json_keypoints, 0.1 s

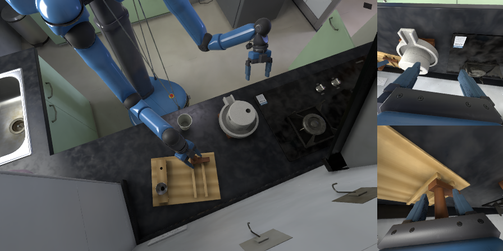R 697 -192 63, 56 12 -82, -20 98 0, 60. L 629 322 192, 50 -35 -79, 55 84 -2, 94. Base. Camera 781 -318 1036, -23 23 -95, 70 71 0
{"right": {"points": [629.4, -206.3, 161.3, 705.1, -231.5, 63.1, 689.1, -153.1, 63.3]}, "left": {"points": [569.2, 363.8, 287.3, 660.6, 369.4, 191.0, 598.1, 274.1, 193.7]}, "base": [0.0, 0.0, 0.000]}

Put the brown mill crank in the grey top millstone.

{"right": {"points": [629.4, -206.3, 161.3, 701.4, -213.0, 63.2, 692.9, -171.4, 63.3]}, "left": {"points": [569.3, 363.9, 287.3, 660.7, 369.4, 191.0, 598.1, 274.2, 193.6]}, "base": [0.2, -0.1, 0.000]}
